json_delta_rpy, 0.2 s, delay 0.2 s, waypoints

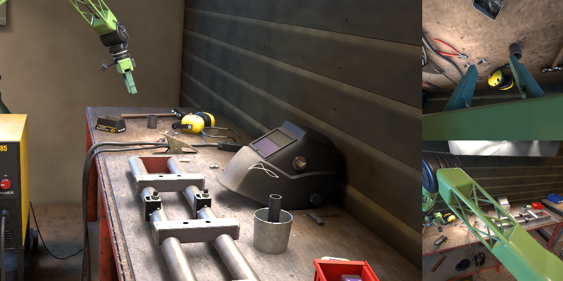R 1062 -35 163, 20 -27 -94, 59 80 -10, 62. Base. Camera -524 -1531 561, 80 55 -26, 58 -81 7

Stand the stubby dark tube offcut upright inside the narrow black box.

{"arm": {"position": {"x": 74.5, "y": -5.8, "z": -38.6}, "rotation": {"roll": 9.9, "pitch": 7.6, "yaw": 8.1}}, "base": {"forward": 0.3, "left": 0.2, "turn_left": 0.0}}
